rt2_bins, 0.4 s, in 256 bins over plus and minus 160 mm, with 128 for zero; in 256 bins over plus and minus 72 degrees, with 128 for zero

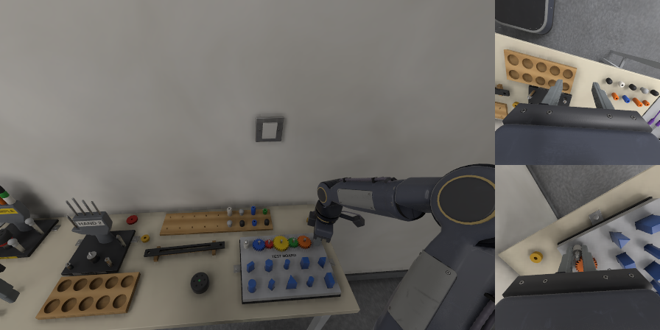R 429 -280 45, 0 0 -100, -91 40 0, 16. L 286 534 152, 0 0 -100, -15 99 0, 57. Base. Camera 59 -8 658, 79 -8 -60, -9 -100 0

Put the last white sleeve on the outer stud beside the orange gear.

0 128 128 127 128 128 128 192 128 128 128 128 128 128 123 128 128 128
